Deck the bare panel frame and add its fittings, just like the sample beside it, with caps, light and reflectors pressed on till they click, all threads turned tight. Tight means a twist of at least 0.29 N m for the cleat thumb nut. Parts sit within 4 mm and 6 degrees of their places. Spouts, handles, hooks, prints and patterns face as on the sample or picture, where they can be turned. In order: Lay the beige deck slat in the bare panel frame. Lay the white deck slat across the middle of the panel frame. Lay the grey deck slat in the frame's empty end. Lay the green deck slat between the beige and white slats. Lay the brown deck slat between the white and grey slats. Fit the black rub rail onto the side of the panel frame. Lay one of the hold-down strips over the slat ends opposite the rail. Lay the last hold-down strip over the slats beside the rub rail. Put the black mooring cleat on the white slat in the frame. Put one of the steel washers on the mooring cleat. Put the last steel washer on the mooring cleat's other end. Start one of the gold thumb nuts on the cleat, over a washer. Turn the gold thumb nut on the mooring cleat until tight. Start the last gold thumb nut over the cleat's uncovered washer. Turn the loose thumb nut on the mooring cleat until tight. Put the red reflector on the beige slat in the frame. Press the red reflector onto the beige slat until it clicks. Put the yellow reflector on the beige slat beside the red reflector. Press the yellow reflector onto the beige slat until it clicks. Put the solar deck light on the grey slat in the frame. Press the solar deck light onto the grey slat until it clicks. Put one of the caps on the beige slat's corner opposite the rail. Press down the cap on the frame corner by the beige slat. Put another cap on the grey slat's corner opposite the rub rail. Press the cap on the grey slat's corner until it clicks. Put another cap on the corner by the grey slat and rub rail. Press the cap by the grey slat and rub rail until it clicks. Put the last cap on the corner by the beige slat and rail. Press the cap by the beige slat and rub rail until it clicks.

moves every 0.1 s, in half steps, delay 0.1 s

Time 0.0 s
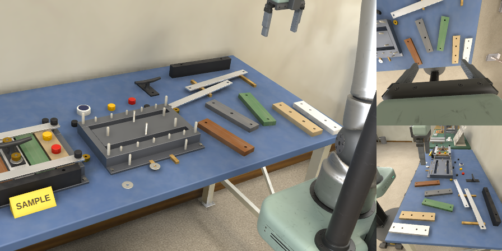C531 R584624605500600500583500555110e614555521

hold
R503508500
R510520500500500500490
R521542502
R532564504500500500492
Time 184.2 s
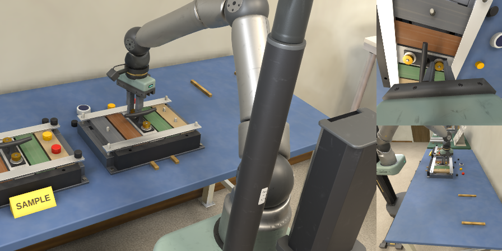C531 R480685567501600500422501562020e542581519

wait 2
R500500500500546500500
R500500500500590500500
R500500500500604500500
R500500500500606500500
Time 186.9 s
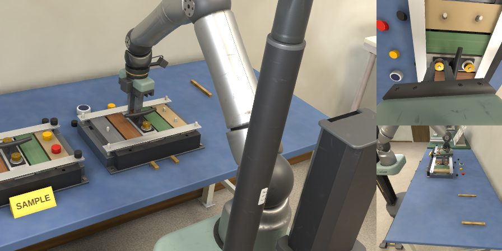C531 R480685566499600500567500426020e519575502

R500500500500520500500
R500500500500516500500
R500500500500508500500
hold
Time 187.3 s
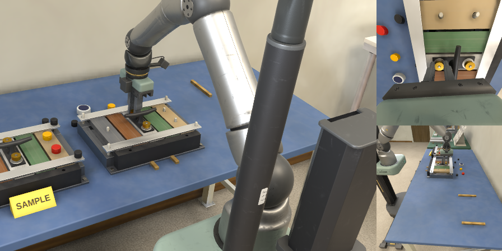C531 R480685566499600500561500420020e518575502

hold
R500500500500516500500
R500500500500524500500
R500500500500518500500
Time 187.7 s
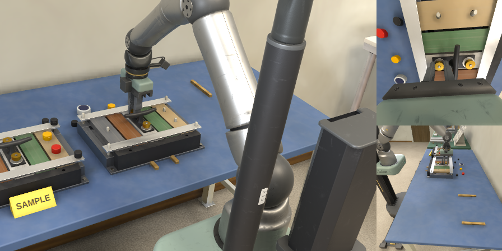C531 R480685566499600500554500416021e517575501

hold
hold
R500500500500504500510
R500500500500504500509
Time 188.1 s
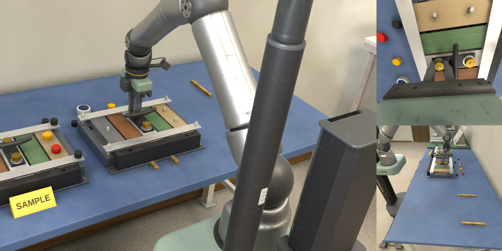C531 R480685566499600500552500415023e517575501

hold
hold
R500498500
R500488500
R500474503
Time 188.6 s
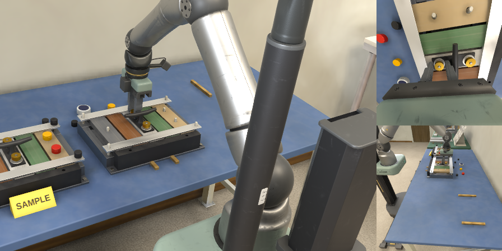C531 R480685567499600500551500414030e517575501

R498458518
R496454542500498500503
R493480569500496500500
R491514587500496500505
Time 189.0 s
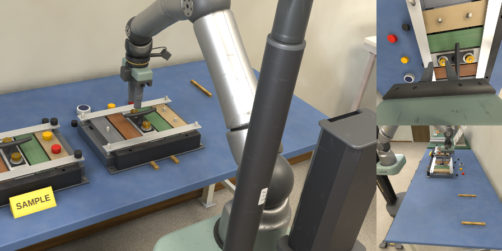C531 R479676573499600500551500414033e517577504

R491530597500496500500
R491530597502496499500
R490528596502496499500
R491530595500496500503
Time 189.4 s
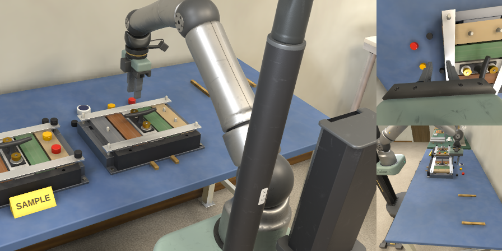C531 R477682594500600500554500416035e514596519

R493538583
R494544568503498500500
R493540539503498500500
R497530517
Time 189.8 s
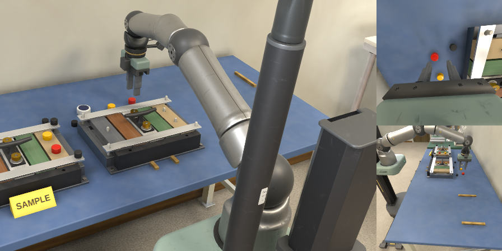C531 R475690610500600500556500417038e513618530

R498514504
hold
R500500500
hold
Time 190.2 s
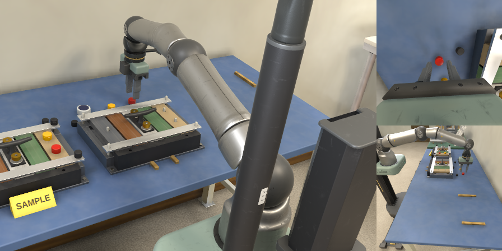C531 R475693611500600500556500417038e513620530

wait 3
R500508500
R500518500
R500524500
R500524500
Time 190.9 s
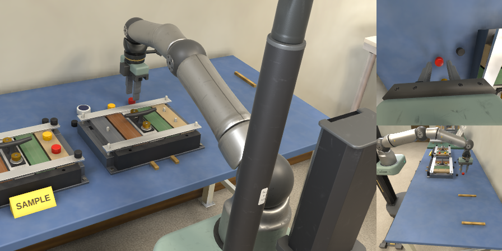C531 R475696611500600500556500417038e513621530

R500520500
R500516500
R500510500
hold
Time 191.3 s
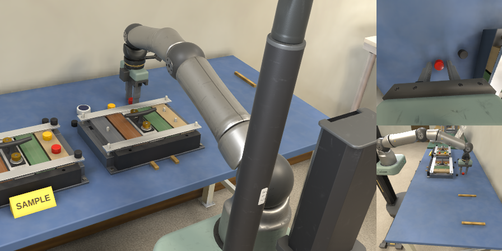C531 R475700611500600500556500417038e512622531

hold
R500498500500500500473
hold
R500500500
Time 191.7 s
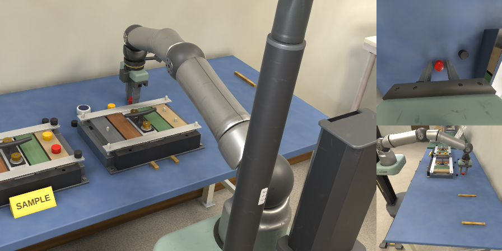C531 R475700611500600500556500417024e512622531

hold
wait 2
R500486500
R500468497
R506444491
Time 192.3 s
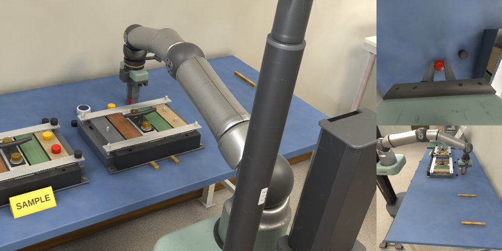C531 R475698611500600500556500417024e513620530

R516428481
R533434460
R549456438
R560472423
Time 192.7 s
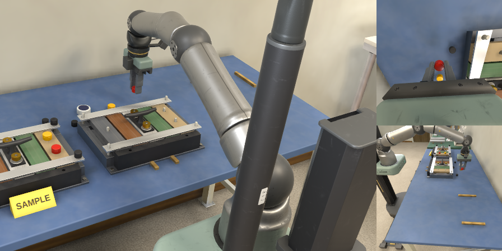C531 R480685605500600501556501417024e516599522

R565480419
R566484416
R566486416
R566486416e544430444
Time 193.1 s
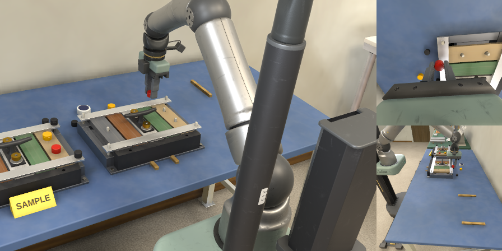C531 R494680587500600501556501417024e524578509

R565488419
R560496423
R553508433
R534520458
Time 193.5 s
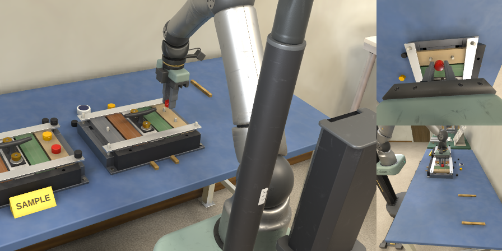C531 R508679570500600501556501417024e532567498

R514526482
R504518495
R500506500
hold
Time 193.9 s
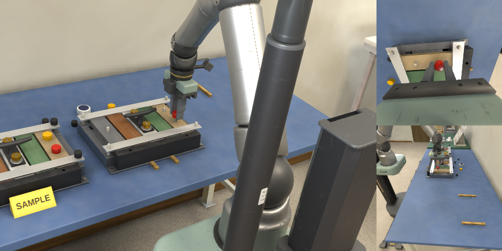C531 R512682566500600500556500417024e533567498

hold
hold
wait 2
R499504498
R499510498
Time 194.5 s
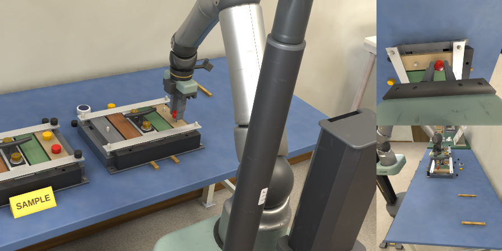C531 R512683566500600500556500417024e532567499

R499514498
R500516500
R500518500
R500518500
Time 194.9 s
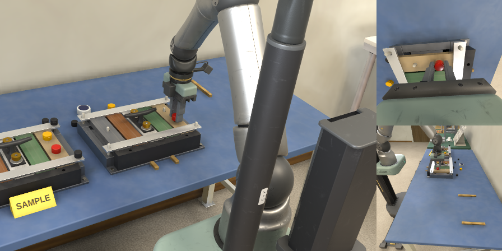C531 R512686566500600500556500417024e532568500

R500516500
R500522500
R500524500
hold
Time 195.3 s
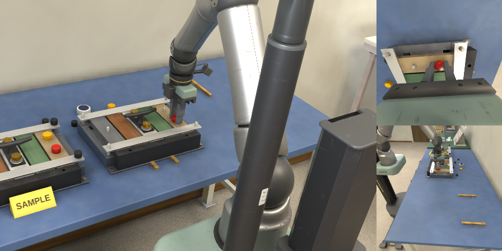C531 R512686566500600501556501417024e532569501

hold
R500528500
R499532498
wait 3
R499516498
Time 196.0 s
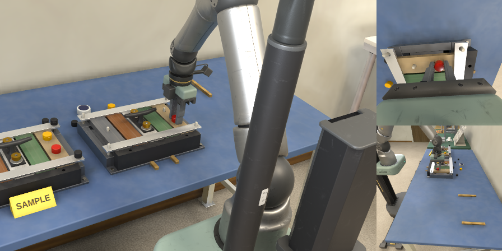C531 R512687566500600501556501417024e531569501

R499504498
R499502498
R499500498498500501510
R500500500498500501508
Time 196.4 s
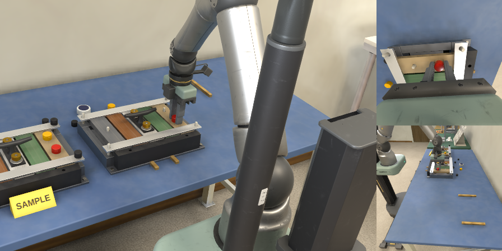C531 R511687566500600500556500417034e532569500

hold
R500500500
R500498500
R500490500
R500482500
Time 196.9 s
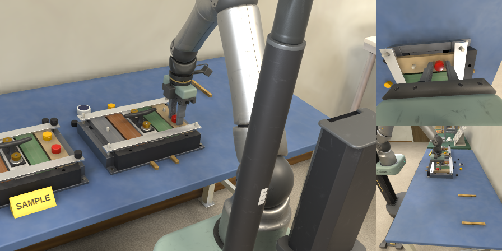C531 R512686566500600500556500417032e532568500

R500478500
R500480500
R500488500
R500496500500500500477
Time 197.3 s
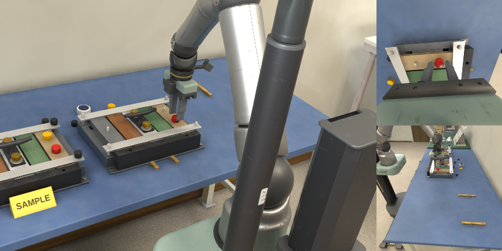C531 R512682566499600500556500417032e533567498

R500504500
R500510500
R500518500
R500522500
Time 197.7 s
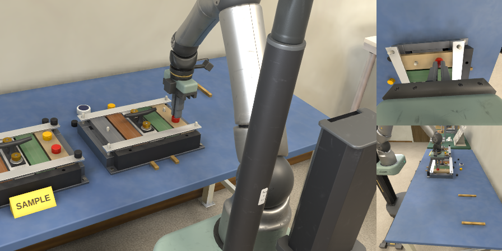C531 R512683566499600500556500417007e532567499

R500528500
R500536500
hold
hold
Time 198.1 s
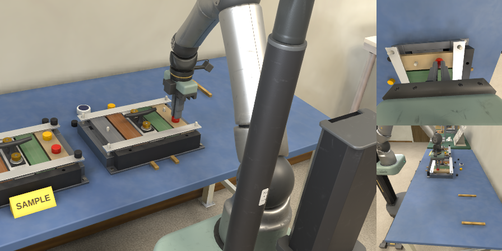C531 R512683566499600500556501417007e532567499

hold
R500522500
R498506501
R496472501
R487442506500500500505
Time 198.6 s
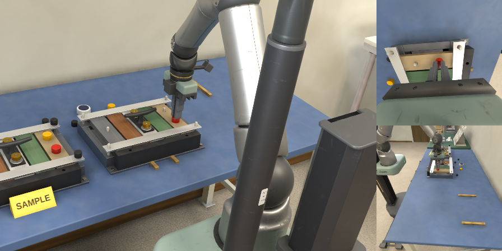C531 R511683566500600499556500417007e532567498

R463448524
R434478545500502500506
R417502552
R416514550502500499505
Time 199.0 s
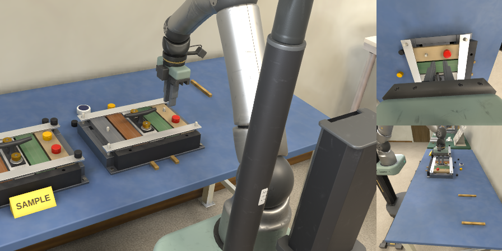C531 R501674573500600499555500417018e527571501

R415520553
R415522553501500502506
R415520553
R415520553500500500505
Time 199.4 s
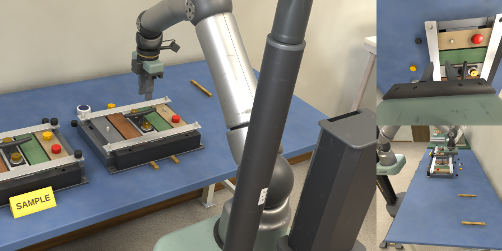C531 R482678584500600500555500417029e516584511

R417524552500500500500
R420528550501500502503
R436542541
R455556530
